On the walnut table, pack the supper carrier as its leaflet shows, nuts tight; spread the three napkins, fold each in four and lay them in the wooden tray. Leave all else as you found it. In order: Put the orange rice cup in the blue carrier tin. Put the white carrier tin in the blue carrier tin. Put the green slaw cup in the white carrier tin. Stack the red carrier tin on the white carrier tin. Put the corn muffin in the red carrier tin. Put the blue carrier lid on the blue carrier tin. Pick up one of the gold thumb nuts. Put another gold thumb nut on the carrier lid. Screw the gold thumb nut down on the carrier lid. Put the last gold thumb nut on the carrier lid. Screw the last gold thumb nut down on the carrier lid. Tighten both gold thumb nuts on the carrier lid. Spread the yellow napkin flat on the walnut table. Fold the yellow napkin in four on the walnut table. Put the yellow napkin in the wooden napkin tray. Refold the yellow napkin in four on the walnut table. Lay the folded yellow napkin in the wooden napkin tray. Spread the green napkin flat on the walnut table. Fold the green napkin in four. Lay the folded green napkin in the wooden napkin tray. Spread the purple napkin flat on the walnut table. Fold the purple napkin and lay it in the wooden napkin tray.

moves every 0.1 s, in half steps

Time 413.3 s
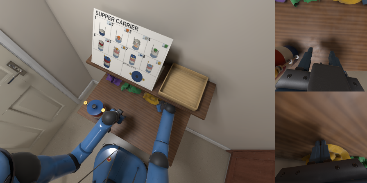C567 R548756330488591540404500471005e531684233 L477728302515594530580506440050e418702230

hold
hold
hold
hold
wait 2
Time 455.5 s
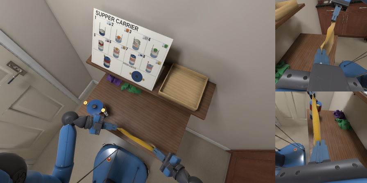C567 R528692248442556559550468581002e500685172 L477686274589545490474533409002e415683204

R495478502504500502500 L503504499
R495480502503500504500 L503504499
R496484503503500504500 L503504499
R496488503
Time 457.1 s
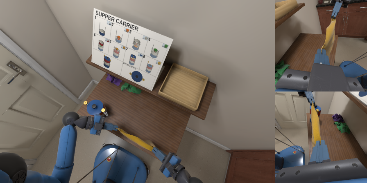C567 R527688248440553560550467580002e500685172 L477687274589544491474533409002e415682204

hold
hold
hold
R503502504 L502502501502500501500
R505506504501502498500 L505506504504498502500
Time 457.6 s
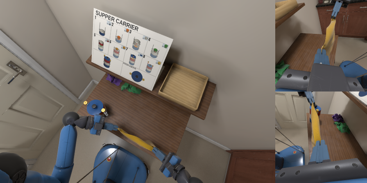C567 R527688249440553560551467580002e500685172 L477687274589545491474533409002e415682204

R507512508501502494500 L509510509505496504500
R510520511500504491500 L512512512508496506500
R517524517500504491500 L516516518512494508500
R520528518501506489500 L520520523514492509500
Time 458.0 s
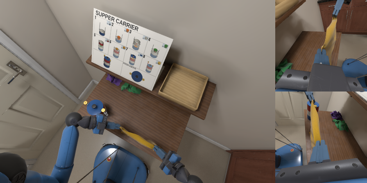C567 R529692251445556561550464579002e500685172 L480690277587549497475538411002e413682204

R521532521501506487500 L522520524513492510500
R520534523500506487500 L521522525513492510500
R522534524500506487500 L521526525513492510500
R522536524500504487500 L522530528513492510500
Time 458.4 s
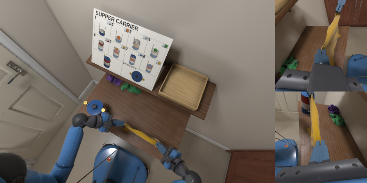C567 R534699256453561564550459576002e502685171 L485695283583556507477544413002e409683207

R521538525497504488500 L521534530510494511500
R522538528496504489500 L523536531507496512500
R524540529496504489500 L524540533506496511500
R524542529496504489500 L523542535506496511500
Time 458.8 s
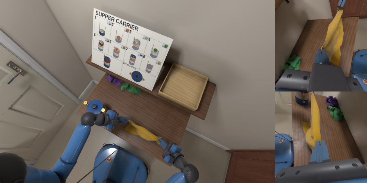C567 R539708262460566563548457576002e505686173 L490703290577562513476548415002e409684213

R524542529496504489500 L521542534506496511500
R524540529496504489500 L522542533506496511500
R524540529494504489500 L522542533505496513500
R524540529494504489500 L522542533505496513500
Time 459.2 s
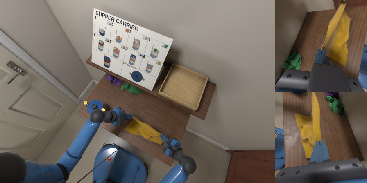C567 R543716268466571562547456577002e509686176 L495712296572567517474549416002e412686220

R524540529496502489500 L522542533506496511500
R523540531496502489500 L521542534504496511500
R523538531495502491500 L521540534504498511500
R523538531494502493500 L521540534502498510500
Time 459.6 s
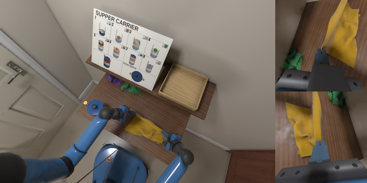C567 R549726276473576559544455578002e513687180 L501723305564573521472549417002e416687228

R521536530493502492500 L521540534499498511500
R521534532492502494500 L519538535499500511500
R521534534493502497500 L518538537500500509500
R520534533493500497500 L518538537498500508500
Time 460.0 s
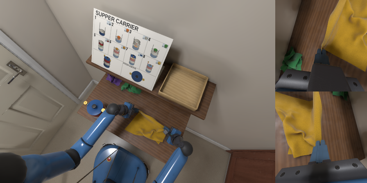C567 R554735283476580555544458580002e519686188 L505732313559578521468546417002e423686236

R520532533493500497500 L519536535497500507500
R521532532493500497500 L519536535497498507500
R521532532493500497500 L516538536498498508500
R521532532494500495500 L516538536498500508500
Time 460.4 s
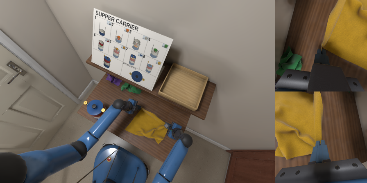C567 R558742291478583551542462582002e525685196 L509740321554582520466542416002e430685246

R520530533494500495500 L517536534498500508500
R518530533493500497500 L517534534498500508500
R519528531493500497500 L518532533497500507500
R518524528493500497500 L516528532497500505500
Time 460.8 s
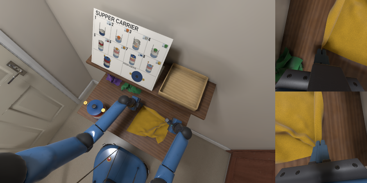C567 R562749297480586547541464584002e531682206 L513747328550585518464539415002e438681256

R516518523 L513522528500500504500
R512514521 L512516526500500504500
R511510518498502499500 L511512523
R511508518 L510512522
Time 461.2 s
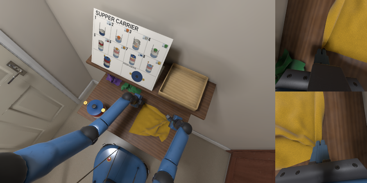C567 R565753303481588544541466585002e535679213 L517753334547587517463537415002e443677264

R508508515498500499500 L509510519
R507506512 L506506516499500502500
R506504507499500497500 L504504511
R503502504 L502502505
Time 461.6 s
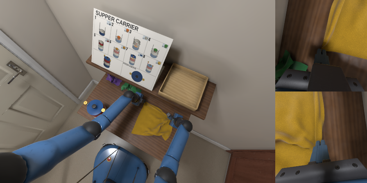C567 R567754306482588543541467585002e537676217 L518755338547587517462536415002e447673269

hold
L499500502
L499500502
hold
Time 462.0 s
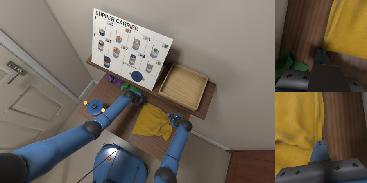C567 R567754306482588544541466585002e537676217 L518755338547587517462536415002e447673269

R502500501500500500512 L500500500500500500512
hold
hold
hold
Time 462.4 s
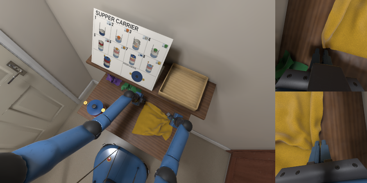C567 R567754307482588544541466585013e537676217 L518755338547587517462536415014e447673269

hold
hold
R498500499
hold
L500498500
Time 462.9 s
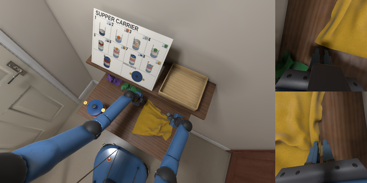C567 R567754307482588543541467585014e537676217 L518755338547587517462536415014e447673269

R502496501 L499496502
R503494499500500500503 L497494501500500500503
R505488498 L496488503
R507484499500500500506 L496484505500500500507
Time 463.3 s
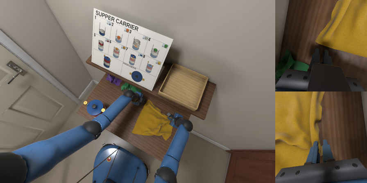C567 R567754306482588543541467585015e537676217 L518754338547587517462536415014e446673269

R508478497 L493478506
R511474496500498500504 L489474504499498502508
R508474493499494497500 L488472497499494502500
R506476487498490495500 L486474487498492504500
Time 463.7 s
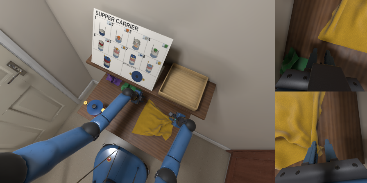C567 R570749306482588543540466585024e537677216 L516749339546587517463536414024e444675267

R502480481496484494500 L482478472496488505500
R500482476497480492503 L480480462495484506504
R496486471498476490500 L477484450492478507500
R494490466497470488500 L475484440491476509500
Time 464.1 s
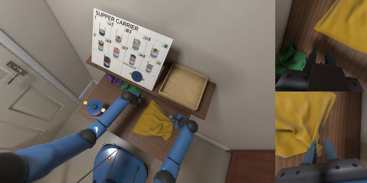C567 R570744300482591538524466591027e536678213 L512744331539590519474531409028e440680258

R492490465496468485500 L473486434491474509500
R490490464495468487500 L473486434491474509504
R492490465495468487500 L473486434490474511500
R492492465495470487504 L472486436490474511500
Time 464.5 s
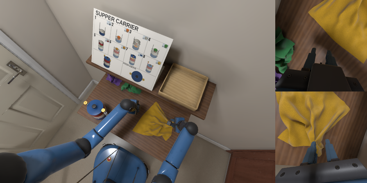C567 R568742293483593531497468595027e533681209 L506740317528594520491523403032e434684247

R492492465495470487500 L474486437491476509500
R492490465495468487505 L475486435489476508504
R494490466496468485500 L475486435489474510500
R494490466498468486500 L474486437490474511500
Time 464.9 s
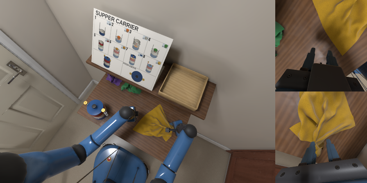C567 R567740286486596525475472593032e530682204 L501737304520596518506517402036e429686240

R492490465497470488500 L474486437490476511500
R493490464495470487503 L476486438491478509504
R494490466495468487500 L480488449492480507500
R494492466495468487500 L484492459493484506500
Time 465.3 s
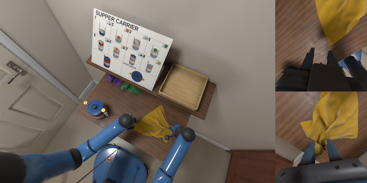C567 R565738277492598519448479583035e526684199 L494734290509599514525511404040e425686235

R494490466495470487500 L490494473496490505500
R494490466495470487503 L494496484496494503500
R494490466496468485500 L497498492
R494490466495468487500
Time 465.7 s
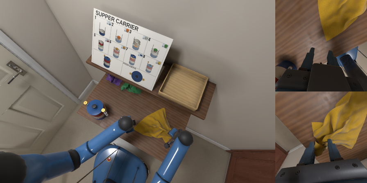C567 R564736270498599515428488568038e522686194 L493733285506599512530510405040e424686234

R495490469495470487500
R496492471497472488500
R495494473496476489500 L500500500
R497494479497482492503
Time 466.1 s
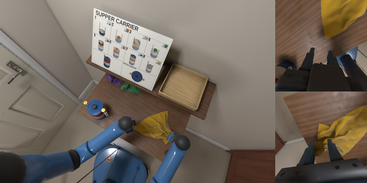C567 R563734263505599513414497551038e519686188 L493733285506599512530510405040e424686234

R497496488498488495503
R499498493499494497503
R499498497500496500503
R500498500500498500500
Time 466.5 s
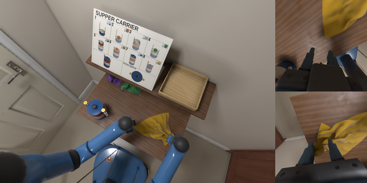C567 R562733261506599512411500546041e517686186 L493733285506599512530509405040e424686234

R500500500
hold
hold
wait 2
L502502501500496500500
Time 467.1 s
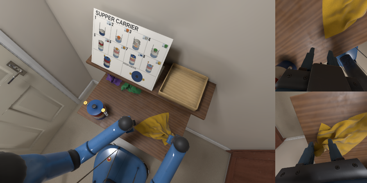C567 R562733261506599512411500545041e517686186 L493733285506599512530510405040e424686234

L503504499500490500500
L505506498497484501500
L507510499497478501497
L511512501498472499500
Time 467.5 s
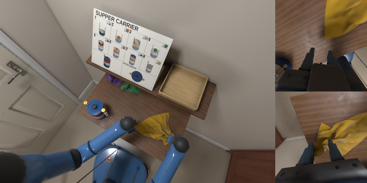C567 R562733261506599512411500545041e517686186 L494735285504599511543508410040e425686235

L511514501496468498500
L511514501496466500500
L511514501496464500500
L512514499496466498500
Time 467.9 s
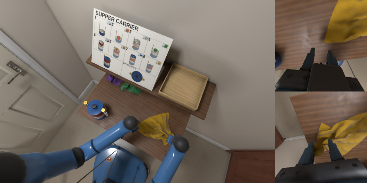C567 R562733261506599512411500545041e517686186 L497739285502600509565506425037e428686237

L512516499496466498500
L512516499496466498497
L513514500496466500500
L513514500496466500500
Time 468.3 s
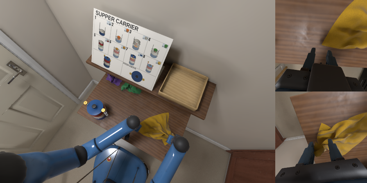C567 R562733261506599512411500545041e517686186 L499742285500600507581503441035e432685239

L512514499496466498500
L511514501498466499500
L511514501497466501497
L512514499496466500500
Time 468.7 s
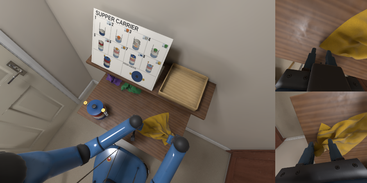C567 R562733261506599512411500545041e517686186 L502745285499600504593502465031e435685241

L512514499496466498500
L512514499496468498500
L512516499496470498500
L509516500498474499500
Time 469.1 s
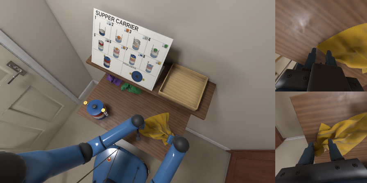C567 R562733261506599512411500545041e517686186 L505749285499600501600501491031e437684243

L506516501498482499500
L504516500498490499500
L500518500
L498520499500498500500
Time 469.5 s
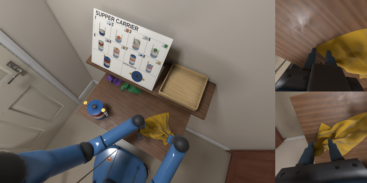C567 R562733261506599512411500545041e517686186 L505753285499600500600501498031e439684243

L500520500
L500516500
L500514500
L500510500
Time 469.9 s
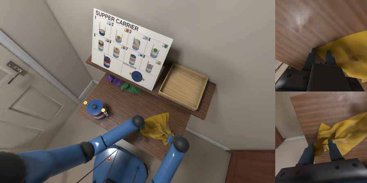C567 R562733261506599512411500545041e517686186 L505756285499600500600501499031e439683244

L500506500
hold
L500500500500500500497
L501498498500500500496
L501498498500500500508
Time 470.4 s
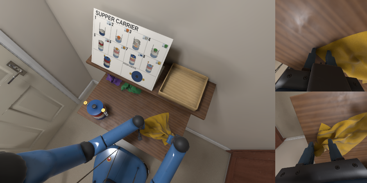C567 R562733261506599512411500545041e517686186 L505757285499600500600501499031e439683244

hold
hold
hold
hold
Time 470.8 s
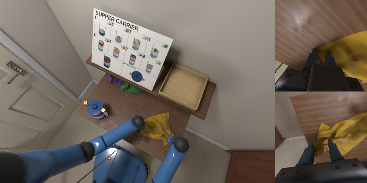C567 R562733261506599512411500545041e517686186 L505757285499600500600501499029e439683244

hold
hold
L500502500
L500504500
L500506500
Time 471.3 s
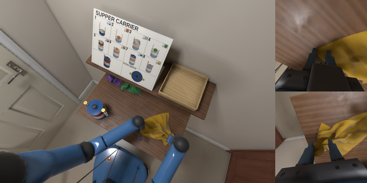C567 R562733261506599512411500545041e517686186 L505758285499600500600501499029e439683244

L500506500
L498508499
hold
L498506499
